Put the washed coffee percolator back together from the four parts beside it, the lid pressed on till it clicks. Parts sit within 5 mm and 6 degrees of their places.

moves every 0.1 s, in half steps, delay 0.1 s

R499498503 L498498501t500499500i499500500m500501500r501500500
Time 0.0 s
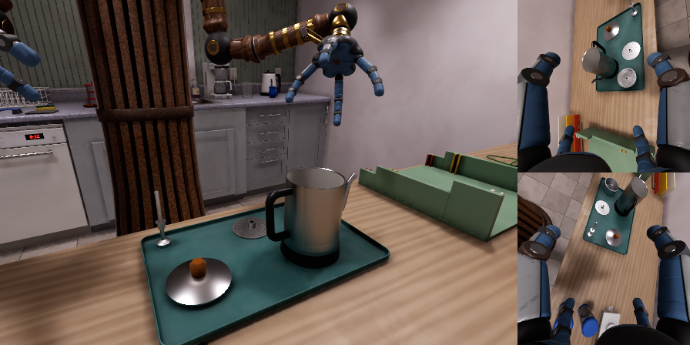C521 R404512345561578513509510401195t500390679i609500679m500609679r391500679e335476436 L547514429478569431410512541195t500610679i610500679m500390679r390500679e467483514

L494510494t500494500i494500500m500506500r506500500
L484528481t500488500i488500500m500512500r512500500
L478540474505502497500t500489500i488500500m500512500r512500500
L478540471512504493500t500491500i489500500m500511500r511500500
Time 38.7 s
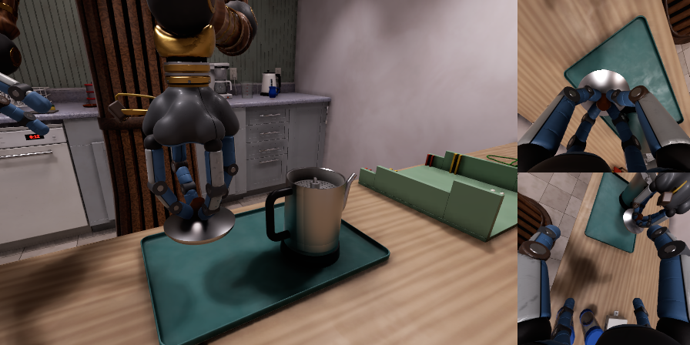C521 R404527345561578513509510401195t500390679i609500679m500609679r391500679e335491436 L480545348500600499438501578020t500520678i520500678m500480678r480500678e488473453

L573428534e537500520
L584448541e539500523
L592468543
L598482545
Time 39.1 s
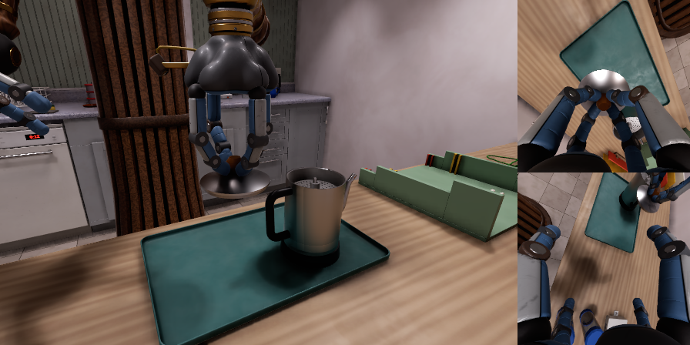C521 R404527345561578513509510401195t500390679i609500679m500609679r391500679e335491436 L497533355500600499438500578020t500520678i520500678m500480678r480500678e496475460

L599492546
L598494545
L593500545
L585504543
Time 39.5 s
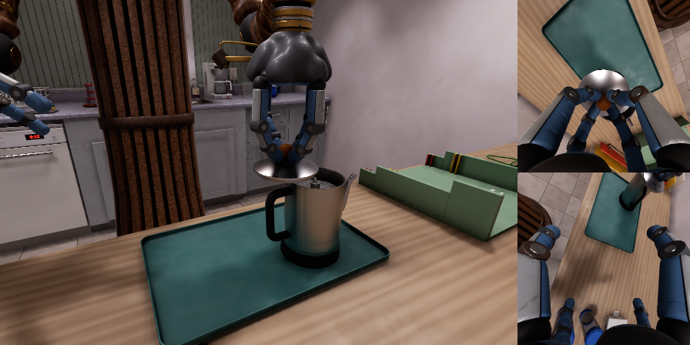C521 R404527345561578513509510401195t500390679i609500679m500609679r391500679e335491436 L518532365499600500438500578020t500520678i520500678m500480678r480500678e502477468

L566508533e524496518
L543510521e519496510
L520506511e510496501
hold
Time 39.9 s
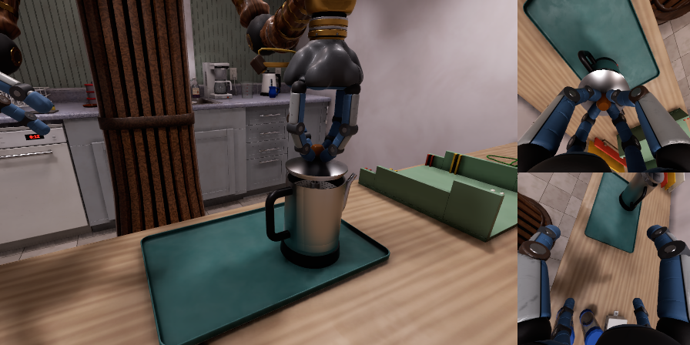C521 R404527345561578513509510401195t500390679i609500679m500609679r391500679e335491436 L528534370499600500438500578020t500520678i520500678m500480678r480500678e505477471

hold
hold
hold
hold
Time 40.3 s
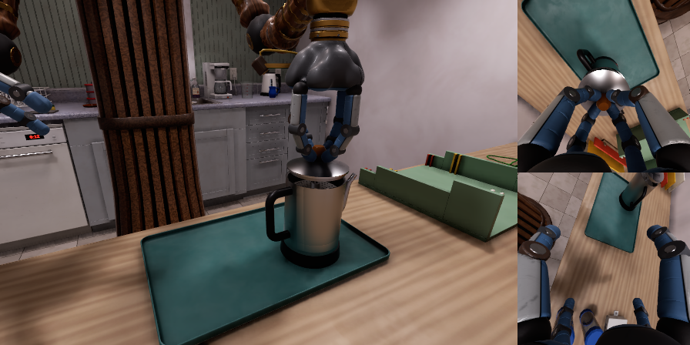C521 R404527345561578513509510401195t500390679i609500679m500609679r391500679e335491436 L528534370500600500438500578020t500520678i520500678m500480678r480500678e505477471

L497498502
hold
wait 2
L499498503
L499504503
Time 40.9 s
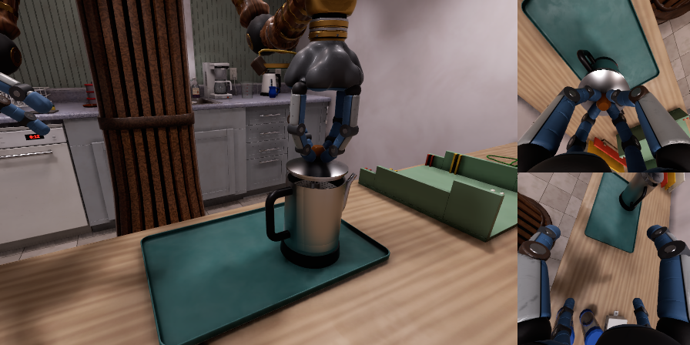C521 R404527345561578513509510401195t500390679i609500679m500609679r391500679e335491436 L528534370500600500438500578020t500520678i520500678m500480678r480500678e505477471

L499508503
L498508504
L498508504
L499510503
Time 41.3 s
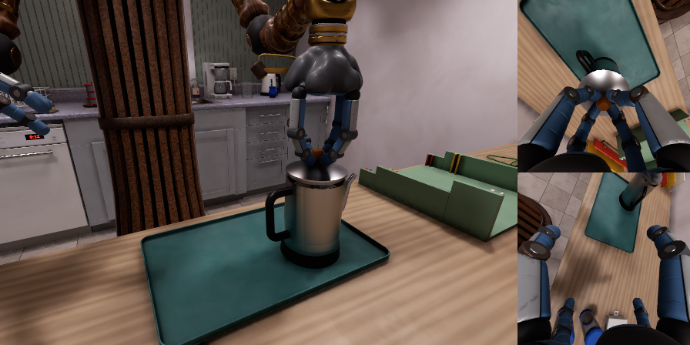C521 R404527345561578513509510401195t500390679i609500679m500609679r391500679e335491436 L528536370500600500438500578020t500520678i520500678m500480678r480500678e505477472

L498508501
L498508501
L499510503
L499510503
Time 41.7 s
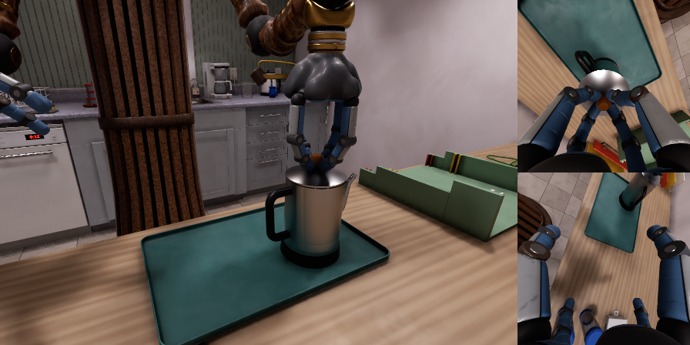C521 R404527345561578513509510401195t500390679i609500679m500609679r391500679e335491436 L528539370500600500438500578019t500520678i520500678m500480678r480500678e504478472

L499512503
L499516503
L499520503
L499524503
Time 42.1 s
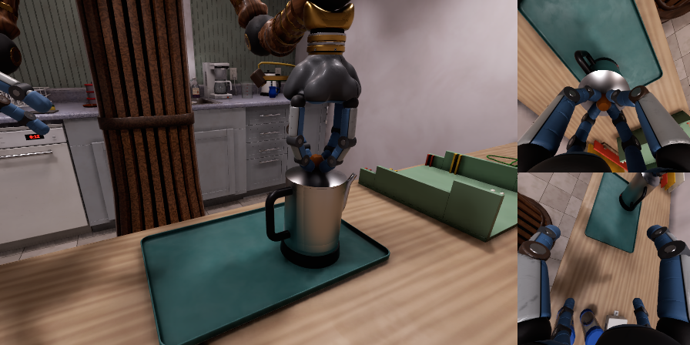C521 R404527345561578513509510401195t500390679i609500679m500609679r391500679e335491436 L528539370500600500438500578019t500519678i519500678m500480678r480500678e504478472

L499528503
L499532503
L499536503
L500540504501500502500
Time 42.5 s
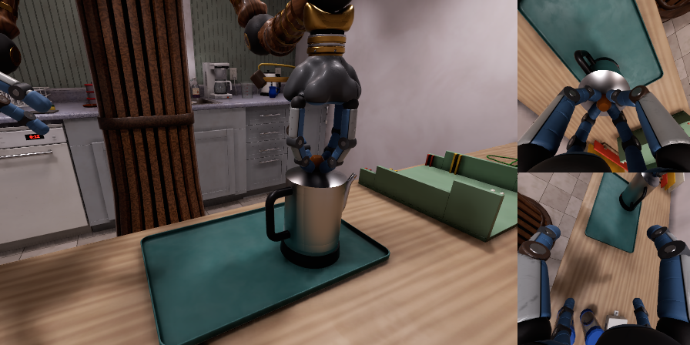C521 R404527346561578513509510401195t500390679i609500679m500609679r391500679e335491435 L528540370500600500438500578019t500520678i519500677m500481678r480501677e504477471

L501502502500500500500
hold
L501504502500500500500
hold
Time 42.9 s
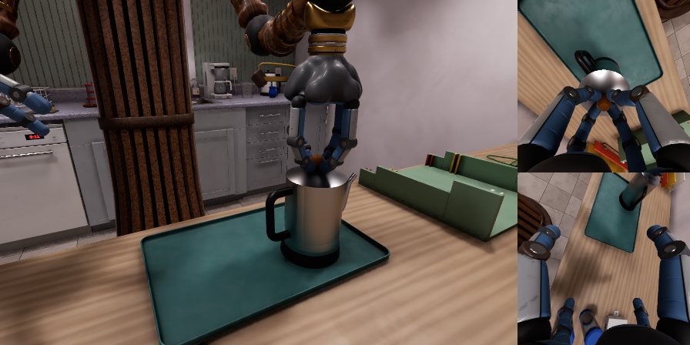C521 R404527345561578513509510401195t500390679i609500679m500609679r391500679e335491435 L528539370500600500438500578019t500520678i519501678m500481678r480501677e504478471

hold
hold
L499498503
L499494503
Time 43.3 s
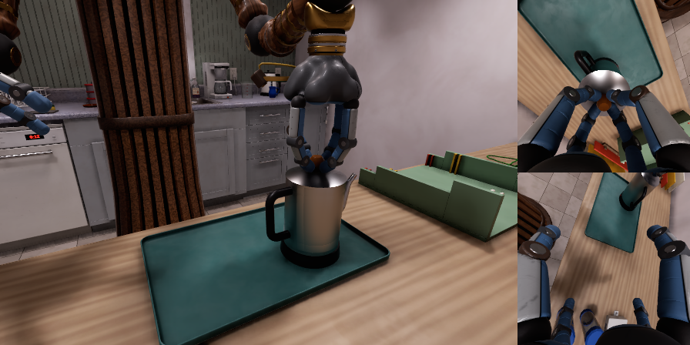C521 R404527345561578513509510401195t500390679i609500679m500609679r391500679e335491436 L528539370500600500438500578019t500520678i519500678m500481678r480501677e504478471

hold
hold
hold
Lt500487493i482500489m500519489r518500490
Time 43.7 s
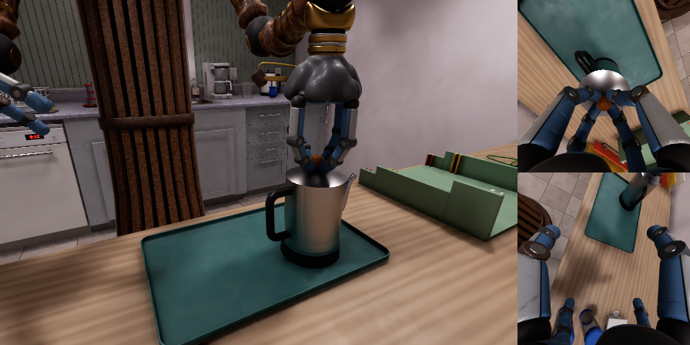C521 R404527345561578513509510401195t500390679i609500679m500609679r391500679e335491436 L528539370500600500438500578019t500520678i519500678m500481678r480501677e504478472

Lt500501500i499500500m500501500r501500500
Li501500500m500499500r499500500
Lt500501500i501500500m500499500r499500500
Lt500501499i501500499m500499499r499500499
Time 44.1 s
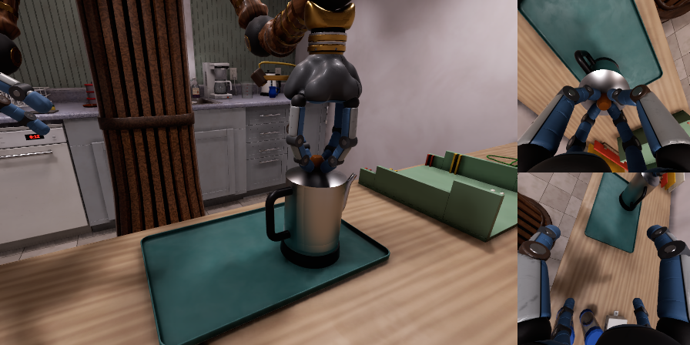C521 R404527345561578513509510401195t500390679i609500679m500609679r391500679e335491436 L528539370500600500438500578025t500523679i522500679m500478679r478501678e504478472

Lt500502499i502500499m500498499r498500499
Lt500509500i509500500m500490500r490500500
Lt500515500i516500500m500484500r485500500
Lt500512501i513500501m500487501r487499501
hold
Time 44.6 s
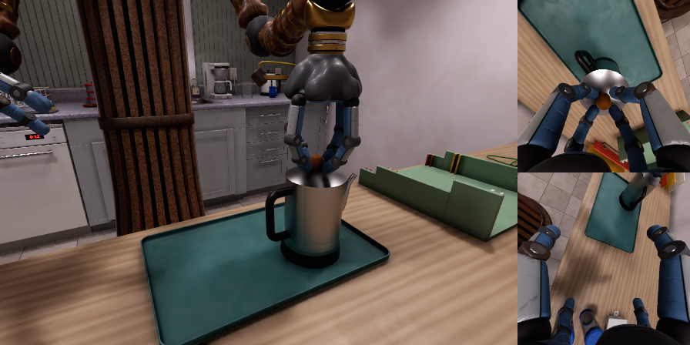C521 R404527345561578513509510401195t500390679i609500679m500609679r391500679e335491436 L528539370500600500438500578041t500531678i529500678m500470678r470501678e504478472

hold
hold
L498492504m500499500
L498478504
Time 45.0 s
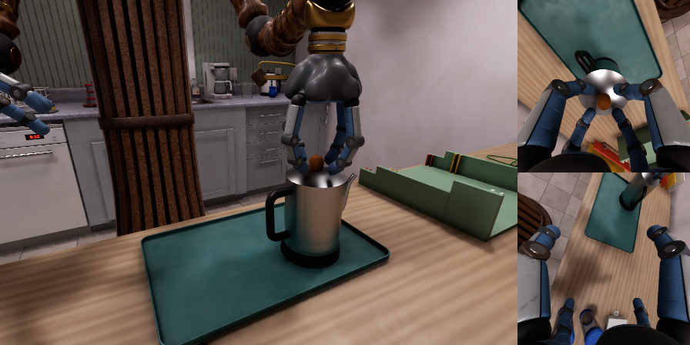C521 R404527345561578513509510401195t500390679i609500679m500609679r391500679e335491436 L528538370500600500438500578055t500538679i537500679m500463679r463500678e504478472

L499462503497500499500
L499450505489500497500
L494444513481500490500
L488440523471500487500
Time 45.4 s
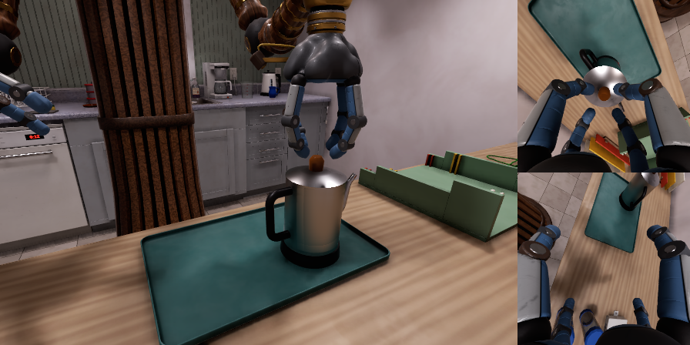C521 R404527345561578513509510401195t500390679i609500679m500609679r391500679e335491436 L528529371503600492438508578055t500538679i537500679m500462679r463500678e502481476

L482440533468500484500
L477446544465500483500
L475456549467500482500
L476466551469500483500e412542579
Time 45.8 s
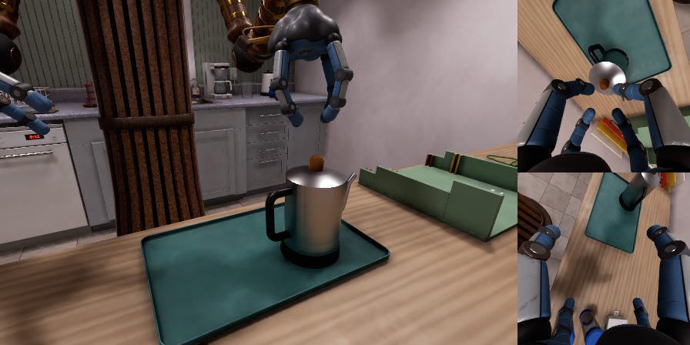C521 R404527345561578513509510401195t500390679i609500679m500609679r391500679e335491436 L524517378515593467441535572055t500538679i537500679m500462679r463500678e487492494

L474472547470500485500e400534575
L477478544471500487500
L478480538471500487500
L482484533474500487500
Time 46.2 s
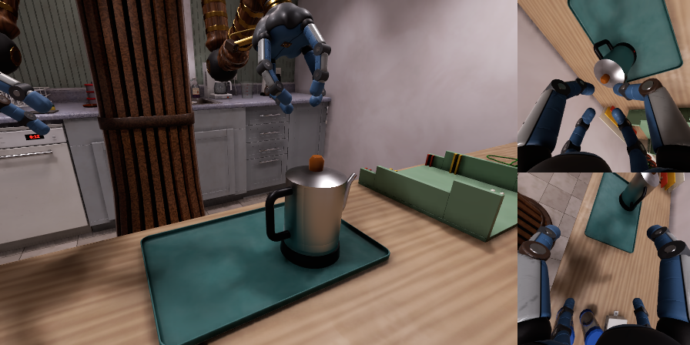C521 R404527345561578513509510401195t500390679i609500679m500609679r391500679e335491436 L520511387524582448445556563055t500538679i537500679m500462679r463500678e462498508

L487486529480498489500
L492492518486498492500
L499498510
hold
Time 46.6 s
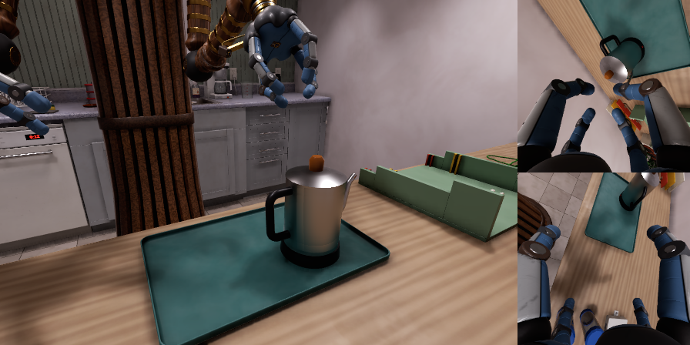C521 R404527345561578513509510401195t500390679i609500679m500609679r391500679e335491435 L518509390528574439449565556055t500538679i537500679m500462679r463500678e447498513

L501500502
hold
hold
hold
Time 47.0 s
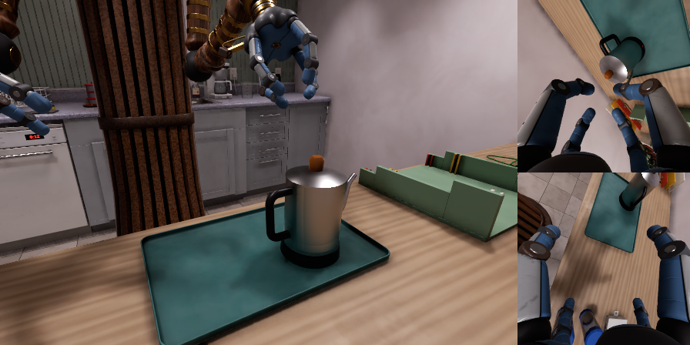C521 R404527345561578513509510401195t500390679i609500679m500609679r391500679e335491435 L518509390529574440449565556055t500538679i537500679m500462679r463500678e447498513

L500498504
hold
hold
hold
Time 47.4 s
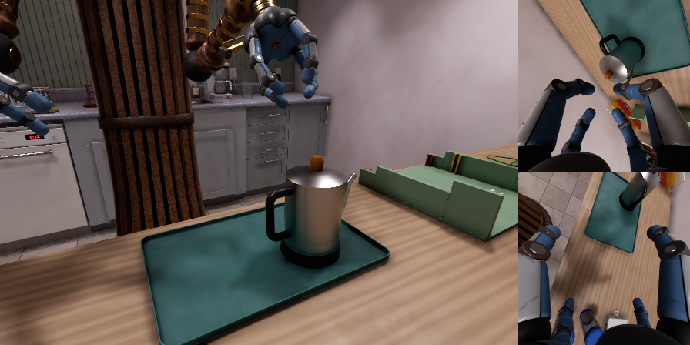C521 R404527345561578513509510401195t500390679i609500679m500609679r391500679e335491436 L518509390529574440449565556055t500538679i537500679m500462679r463500678e447498513

hold
hold
hold
hold
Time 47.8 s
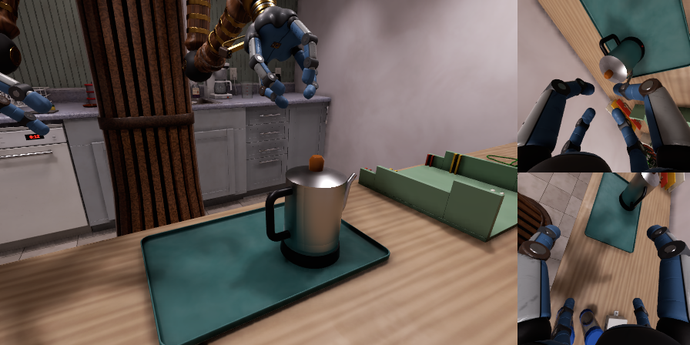C521 R404527345561578513509510401195t500390679i609500679m500609679r391500679e335491436 L518509390529574440449565556055t500538679i537500679m500462679r463500678e447498513

done
